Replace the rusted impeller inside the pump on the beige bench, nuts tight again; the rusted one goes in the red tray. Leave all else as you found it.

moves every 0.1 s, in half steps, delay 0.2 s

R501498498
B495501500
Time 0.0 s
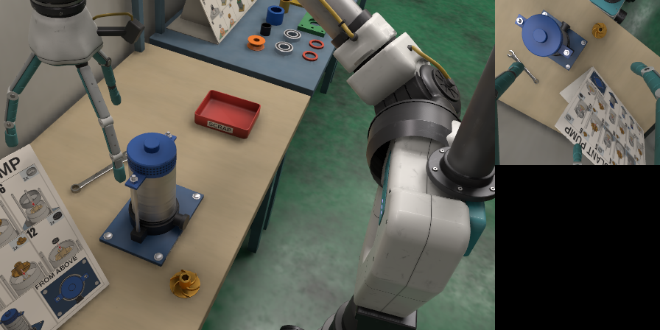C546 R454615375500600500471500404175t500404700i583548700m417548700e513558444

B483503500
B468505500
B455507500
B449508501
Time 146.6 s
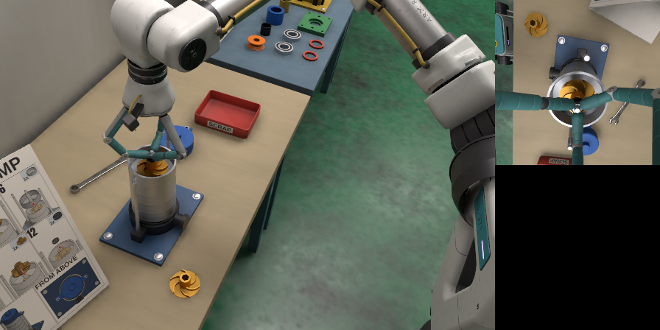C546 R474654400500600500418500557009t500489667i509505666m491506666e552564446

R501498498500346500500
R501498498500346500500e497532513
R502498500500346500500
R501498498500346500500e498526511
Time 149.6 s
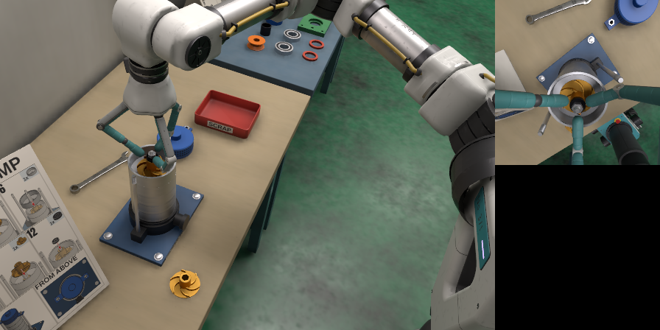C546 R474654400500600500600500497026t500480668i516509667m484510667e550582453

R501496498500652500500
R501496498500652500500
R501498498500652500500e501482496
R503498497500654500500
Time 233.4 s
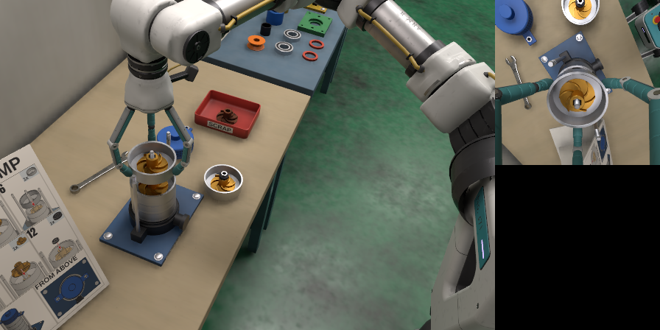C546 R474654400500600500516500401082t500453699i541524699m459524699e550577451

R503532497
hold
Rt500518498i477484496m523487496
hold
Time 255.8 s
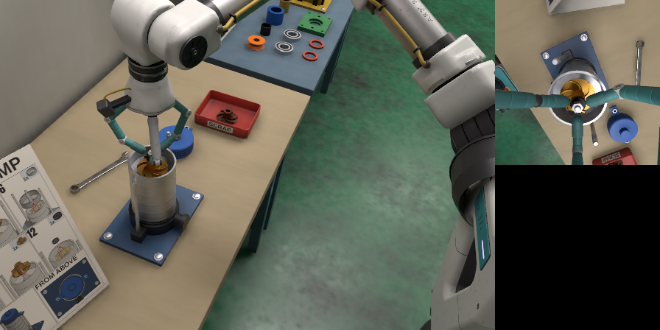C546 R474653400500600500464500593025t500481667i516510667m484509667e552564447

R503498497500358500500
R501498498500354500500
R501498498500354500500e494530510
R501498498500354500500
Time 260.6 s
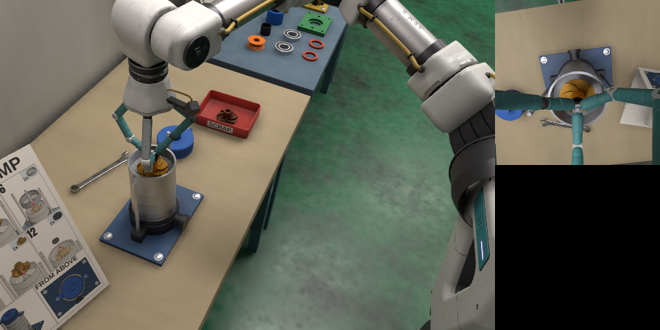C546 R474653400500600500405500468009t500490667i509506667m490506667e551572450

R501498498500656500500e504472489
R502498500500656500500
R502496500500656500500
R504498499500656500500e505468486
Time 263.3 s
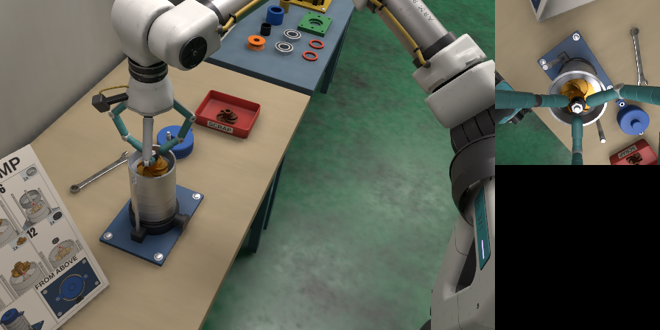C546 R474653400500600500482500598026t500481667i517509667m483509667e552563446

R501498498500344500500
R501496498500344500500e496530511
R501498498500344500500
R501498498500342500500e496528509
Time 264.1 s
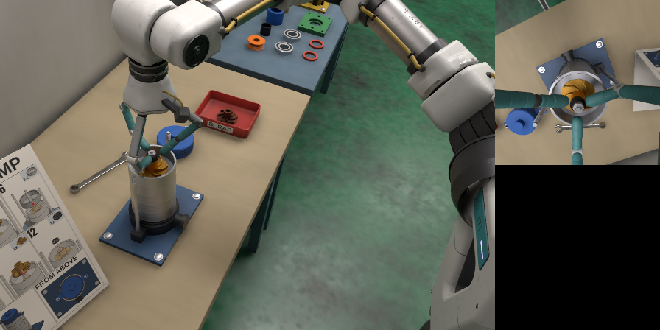C546 R475653400500600500407500462026t500481667i517509667m483509667e551573451

R501498498500344500500e498528509
R501496498500344502500
R501498498500344502500e499520506
R501498498502344500500
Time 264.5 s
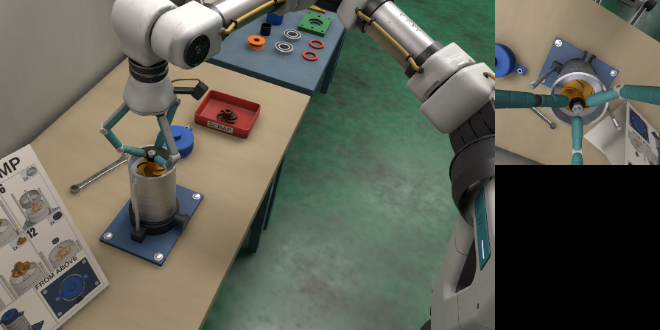C546 R475653400500600500471500404026t500481667i517509667m483509667e551578452

R501498498502344500500e497518503
R501498496500342500500
R501496498500342500500e499518504
R501496498500344500500
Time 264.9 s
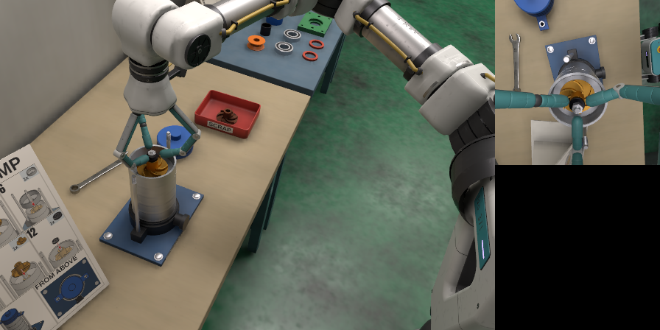C546 R475653400500600500556500417026t500481667i517509667m483509667e550581453

R501498498500352500500
R501498498500394500500
R501498498500440500500
hold
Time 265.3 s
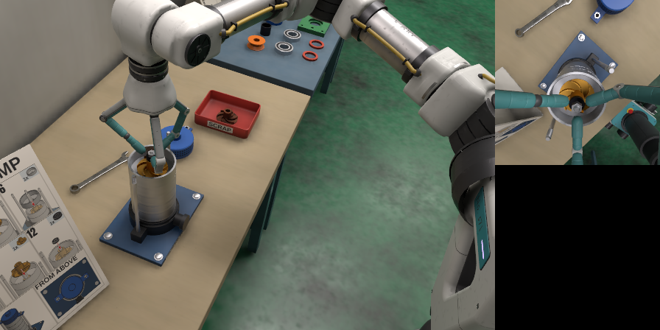C546 R475653400500600500600500500026t500481667i517509667m483509667e549585453

hold
hold
hold
Rt500505500i496498500m504498500
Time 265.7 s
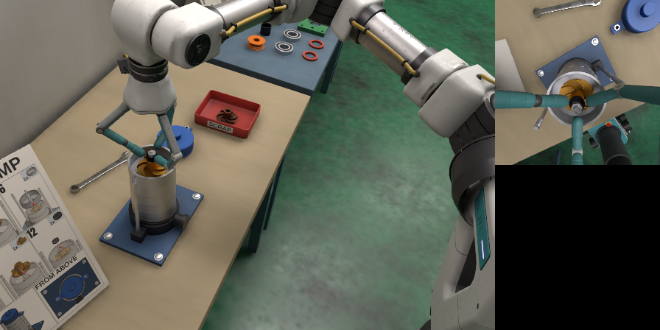C546 R475653400500600500598500517026t500481667i517509667m483509667e549585453

hold
R501498498t500505500m504498500
Rt500505500i496498500m504498500
Rt500505500i496498500m504498500
Rt500501500m504498500
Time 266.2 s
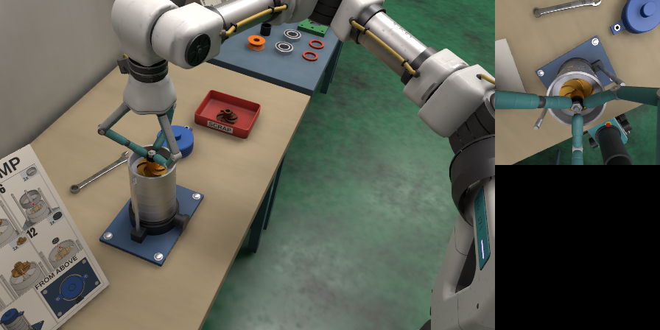C546 R475653400500600500598500517016t500486667i513507667m487507667e549585453

Rt500501499i500500501m501500500
Rt500503498i498499499m502498498
Rt500506497i495497497m505497497
Rt500507496i493496495m507496496
R501498498500524502500e505496503
R501498498500570502500i494496497
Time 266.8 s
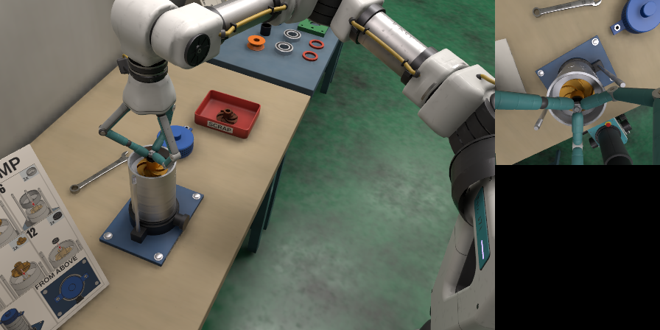C546 R475653400500600500598500517010t500489667i510505667m490506667e549585453

R501498498500610500500t500505498i495497498m505497497e504484499
R501498498500634500500t500504499i496498498m504497498
R501498498500642500500t500505498i496497497m505497497
R501498498500646500500i495496497m506496497e506484501
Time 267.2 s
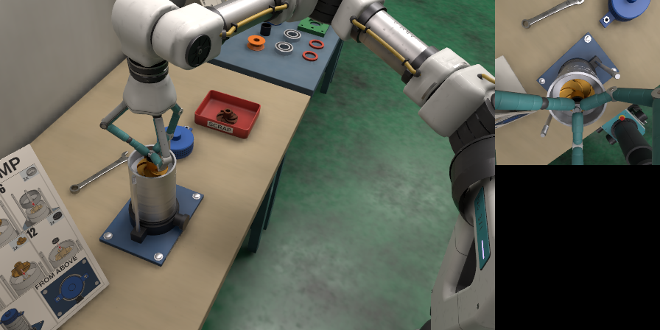C546 R474653400500600500599500487009t500489666i509505666m491506667e550584453

R501498498500646500500t500506497i494496497
R501498498500646500500
R501498498500646500500m507495496e503482497
R501498498500646500500
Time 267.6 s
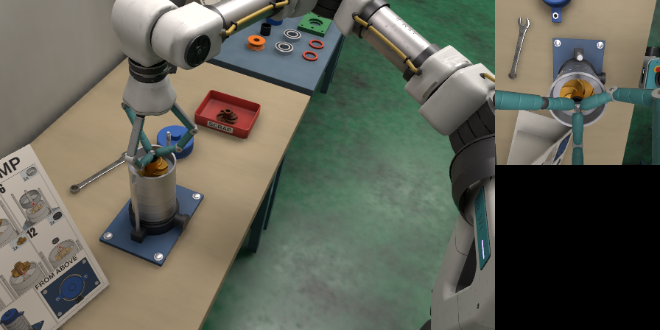C546 R474653400500600500558500419009t500489667i509505666m490506667e550581453

R501498498500646500500
R501498498500646500500e501482496
R502498500500648500500
R502498500500648500500e503476493
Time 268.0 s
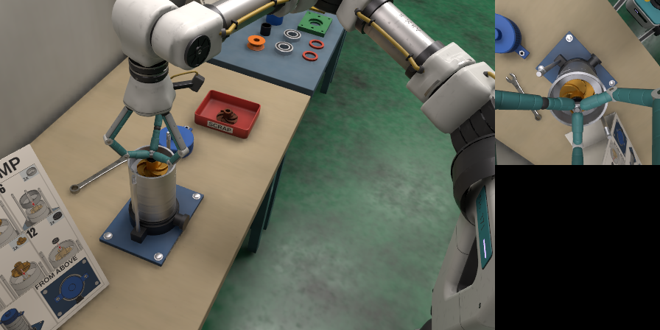C546 R474653400500600500480500402009t500490667i509506667m490506667e551578452

R502498500500646500500
R501498498500646500500
R501498498500646500500e502476491
R502498500500646500500
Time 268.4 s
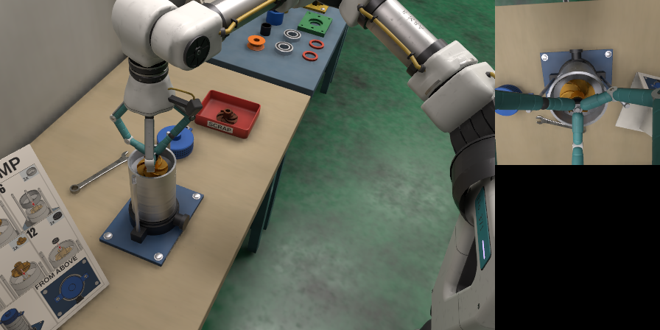C546 R474653400500600500414500450009t500490667i509506667m491506667e551574451

R501498498500646500500
R504498499500648500500e504474491
R502498500500648500500i493495495
R502498500500648500500
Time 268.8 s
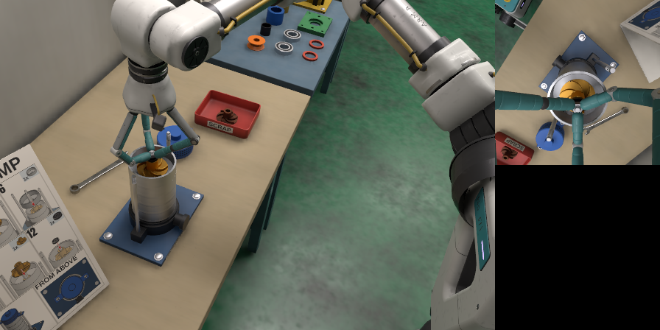C546 R474653400500600500405500530009t500490667i509506667m491506667e551570449

R503498497500646500500e504474489
R501498498500646500500
R503498497500622502500t500503499i496498498m503498499
R501498498500578502500t500501500i500500501m501500500
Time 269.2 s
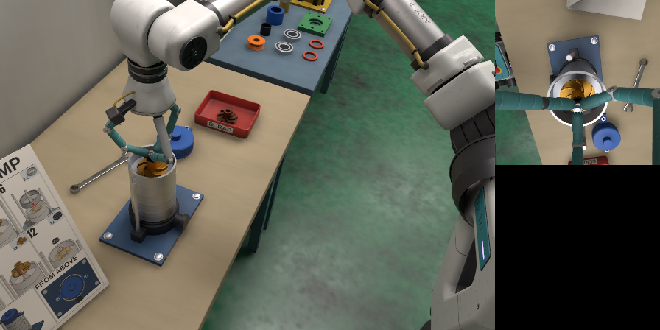C546 R474654400501600500468500595009t500489667i510505667m491505666e552564447

Rt500499500i501501500m499501500
R502498500500512500500t500498500i501501500m498501500
Rt500498499i502501499
Rt500497500i502501500m497501500
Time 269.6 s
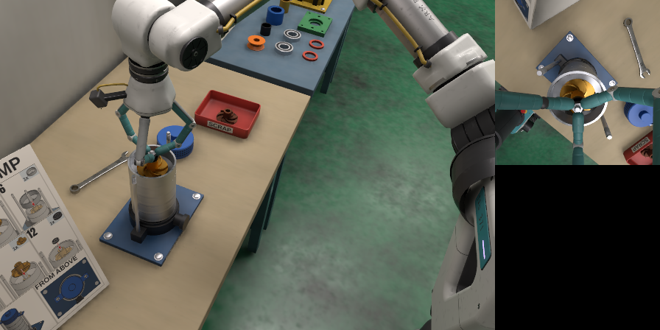C546 R474653400500600500511500599011t500488668i511506668m491506667e552563446

Rt500493500i505503500m494503500
hold
Rt500496500
hold
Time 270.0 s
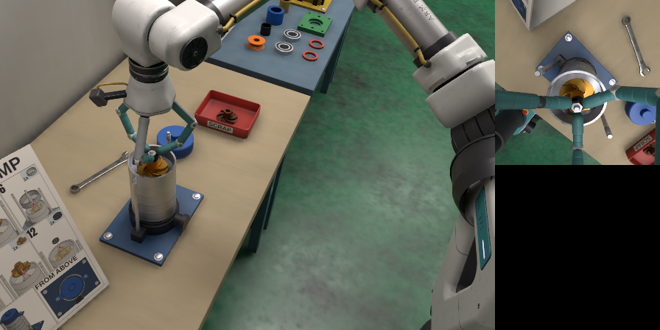C546 R475654400500600500512500599018t500484667i513507667m487508667e552563446

hold
hold
R501498496500450500500e499510504
R501498496500402500500
R501498498500364500500e497528513
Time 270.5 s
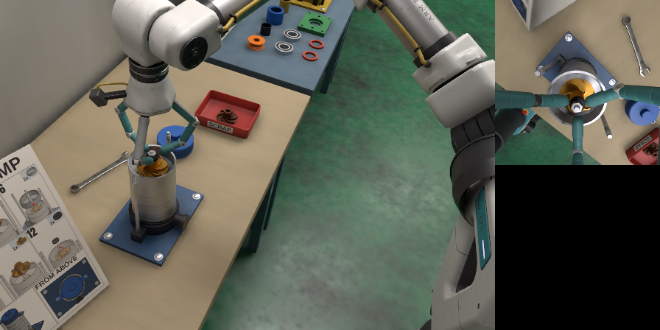C546 R475653400500600500506500600026t500480667i516509667m484510667e552563446

R501498498500352500500
R501496498500346500500
R503498497500346500500e495534514
R501498498500344500500
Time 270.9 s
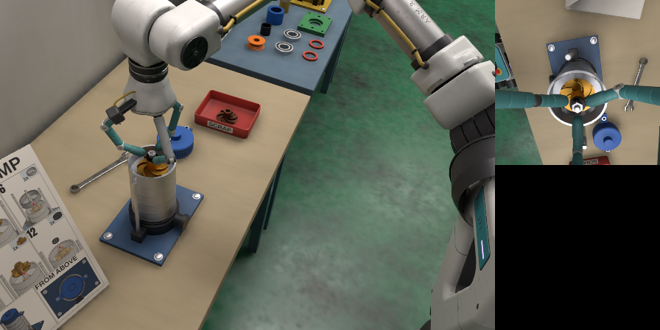C546 R475653400500600500441500581026t500480667i516509667m483510667e552566448

R501498498500344500500e496526509
R501498498500344500500
R501498498500346500500
R501498498500346500500e496530509
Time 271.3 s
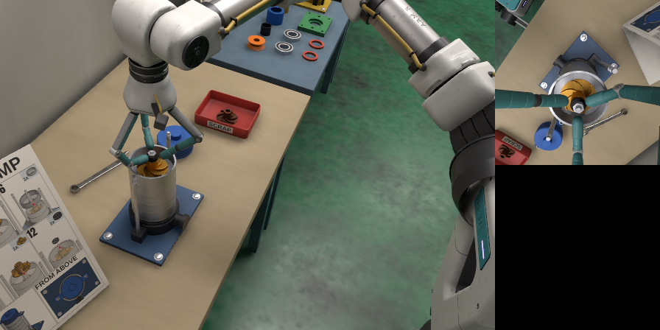C546 R475653400500600500400500495026t500480667i516509667m483510667e551572450

R501498498500344500500
R501496496500344500500e497520507
R501498498500344500500
R501496498500346502500
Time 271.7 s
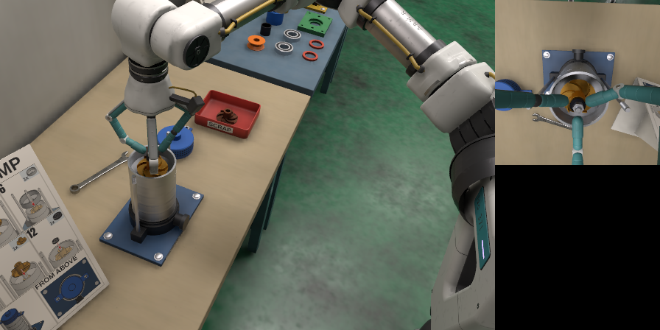C546 R475654400500600500432500426026t500480667i516509667m483510667e551576451

R501498498500346502500e497526507
R501498498500344500500
R501498498500344500500e497518503
R501498498500344500500
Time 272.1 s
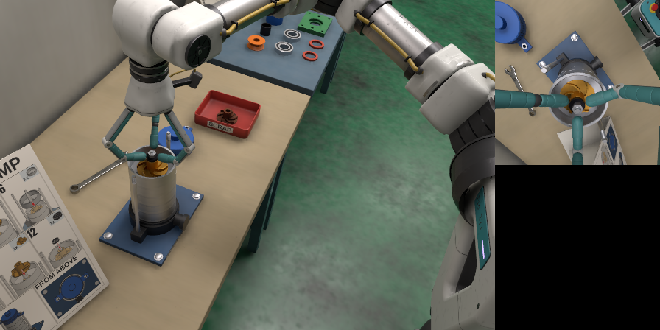C546 R475653400500600500514500401026t500480667i516509667m483510667e551579452

R501498498500344502500e501516506
R501498498500344502500
R501498496500346500500
R501498496500346500500e497522503
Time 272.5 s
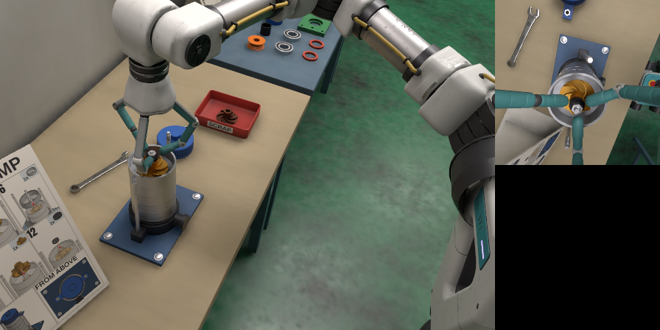C546 R475654400500600500586500448026t500480667i516509667m483510667e550582453

R501498498500354500500
R501498498500394502500
R501496498500440502500
hold
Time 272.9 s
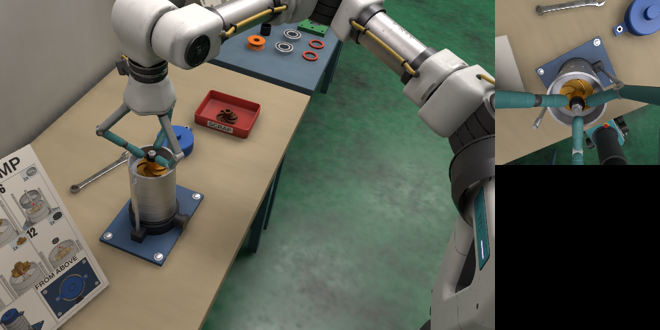C546 R475654400500600499593500536026t500480667i516509667m483510667e549586453

hold
hold
hold
Rt500505500i496498500m504498500
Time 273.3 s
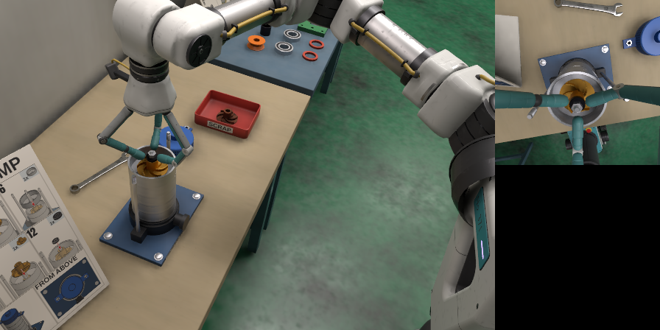C546 R475653400500600500589501546026t500480667i516509667m483510667e550587454

hold
Rt500505500i496498500m504497500
Rt500505500i496498500m504497500
Rt500505500i496498500m504497500
Rt500505500i496498500m504498500
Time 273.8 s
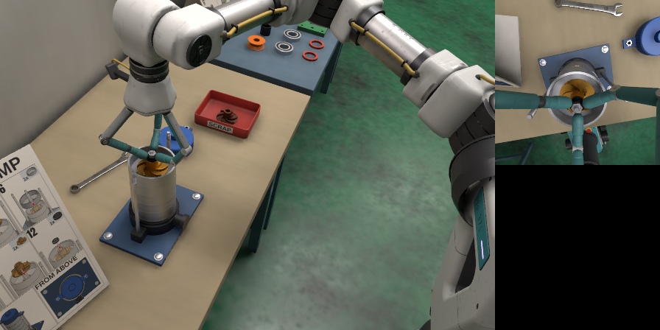C546 R475654400500600500589501546015t500486667i512507667m488507667e550587454

Rt500501499i499500500m501500500
Rt500503497i497498497m503498497
Rt500505496i494496496m506496496
Rt500506496i494496496
R501498498500526500500e500494498
R501498498500570500500
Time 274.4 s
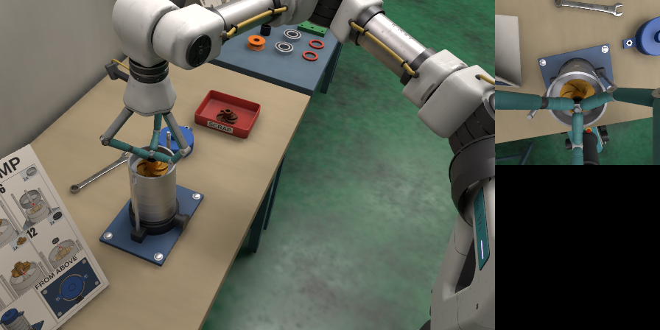C546 R474654400500600500589500546009t500489667i509505666m491506666e549587454

R501498498500610500500e499486496
R501498498500634500500
R501498498500644500500e504484499
R501496498500646500500
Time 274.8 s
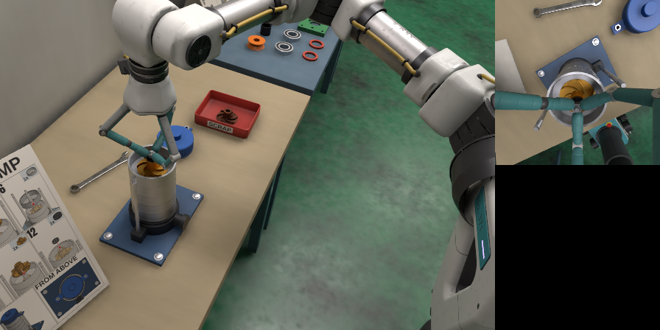C546 R474654400500600500600500498009t500489666i509505666m491506666e550584453

R501496498500648500500
R501498498500648500500e501482496
R501498498500648500500
R501498498500648500500
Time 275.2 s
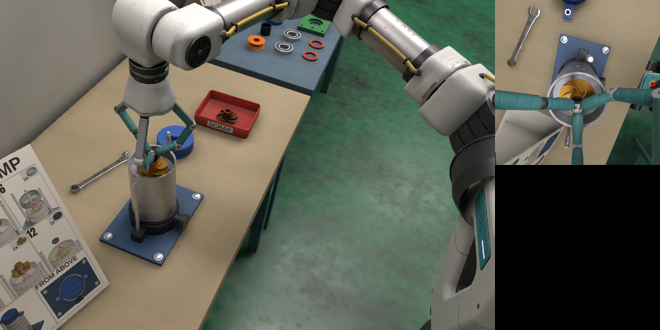C546 R474654400500600500565500424009t500489666i509506666m491506667e550582453

R501498498500648500500e501484496
R502498500500648500500
R502498500500648500500t500504498m506496496e501478496
R502498500500648500500
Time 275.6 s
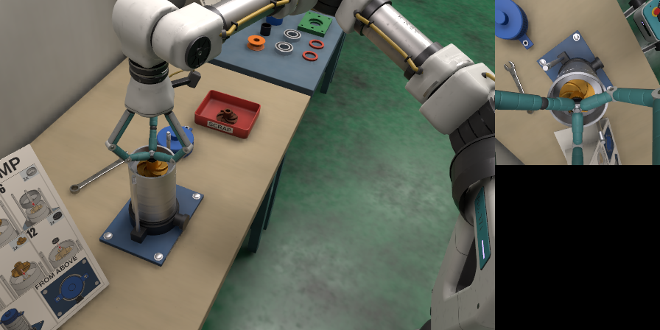C546 R474654400500600500497500400009t500489666i509506666m490506667e550579452

R502498500500648500500
R502496500500648500500e503482495
R504496499500648500500
R503496497500648500500e507474494
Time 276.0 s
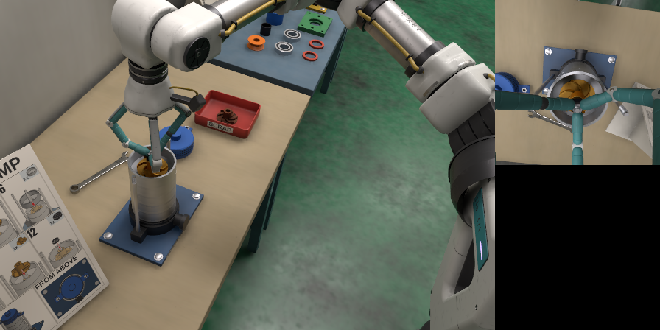C546 R474654400500600500424500435009t500489666i509506666m491506666e551576451

R503498497500648500500
R503498497500648500500e504476493
R503498497500648500500
R501498498500648502500e504472489
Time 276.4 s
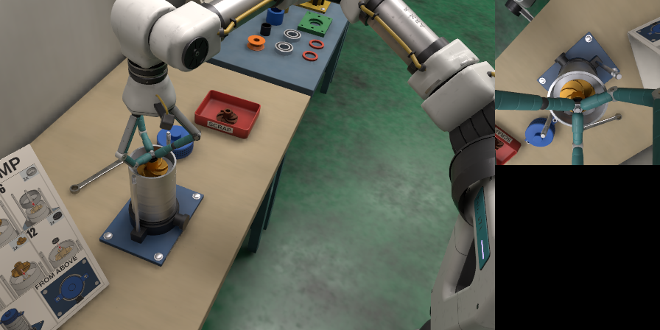C546 R474654400500600500401500514009t500489666i509506667m491506666e551572450

R501498498500648502500
R503496497500648502500e505470488
R503496497500622500500t500502499i497498498m503498498
R501496498500578500500t500501500i499500500m501500500
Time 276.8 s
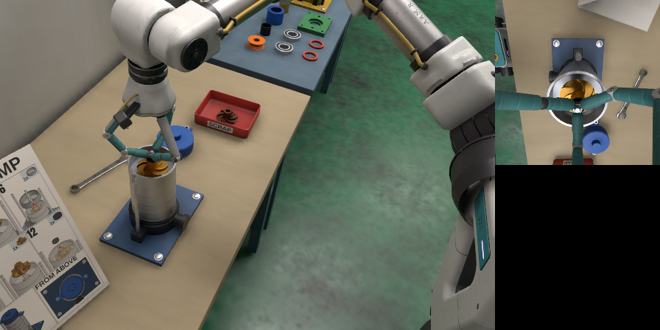C546 R474654400500600500445500583009t500489666i510506667m491506666e552567448

Rt500499500i501501500m499500500
Rt500498500i501501500m498501500
R502498500t500497500i502501500m497501500
Rt500497500i502501500m497501500
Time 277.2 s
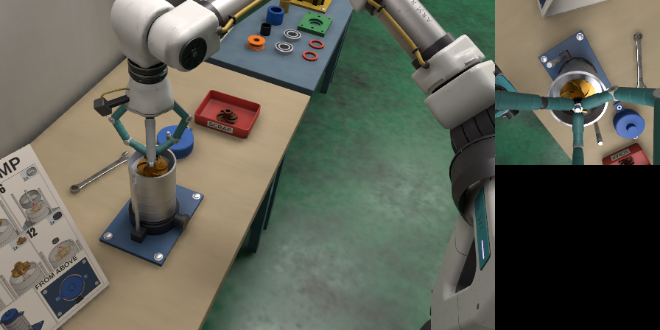C546 R475654400501600500485500599011t500488667i511506667m490506666e552564447

Rt500495500i505503500m495503500
Rm496502500
Rt500497501m497502501
Rt500498501m498501501
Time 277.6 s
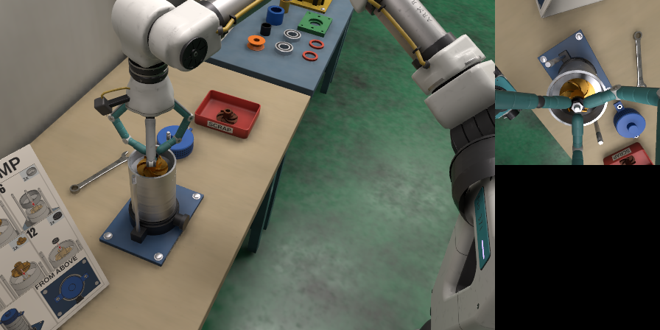C546 R475654400500600500486500599023t500482667i516509667m485509666e552564447

R501498496500474500500
R501498496500430500500e497516507
R501498498500388500500
R501498498500364500500e497530513
